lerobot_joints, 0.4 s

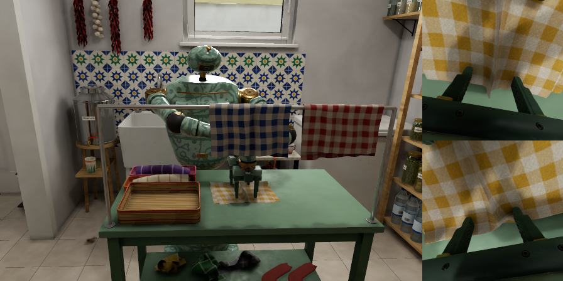R joints 89 -19 -99 65 114 -97 115, 409 164 24, 0 -1 -100, 0 -100 1, 65. L joints 72 31 -69 87 106 -118 -89, 532 173 25, -1 1 -100, 0 100 1, 65. Torso joints 299. Base. Camera 1602 -26 596, -95 5 -30, 4 100 2
{"right_j1.pos": 88.8, "right_j2.pos": -18.8, "right_j3.pos": -99.4, "right_j4.pos": 64.9, "right_j5.pos": 113.6, "right_j6.pos": -97.3, "right_j7.pos": 114.8, "right_grip.pos": 59, "left_j1.pos": 72.0, "left_j2.pos": 30.9, "left_j3.pos": -69.1, "left_j4.pos": 87.3, "left_j5.pos": 106.3, "left_j6.pos": -117.5, "left_j7.pos": -89.0, "left_grip.pos": 59, "t1.pos": 299.0, "forward.pos": 0.0, "left.pos": 0.0, "turn_left.pos": 0.0}

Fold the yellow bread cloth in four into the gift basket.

{"right_j1.pos": 87.9, "right_j2.pos": -19.1, "right_j3.pos": -99.8, "right_j4.pos": 64.2, "right_j5.pos": 112.8, "right_j6.pos": -96.7, "right_j7.pos": 114.3, "right_grip.pos": 69, "left_j1.pos": 71.3, "left_j2.pos": 30.7, "left_j3.pos": -69.0, "left_j4.pos": 86.7, "left_j5.pos": 105.2, "left_j6.pos": -116.8, "left_j7.pos": -89.9, "left_grip.pos": 69, "t1.pos": 299.0, "forward.pos": -0.1, "left.pos": -0.1, "turn_left.pos": 0.0}
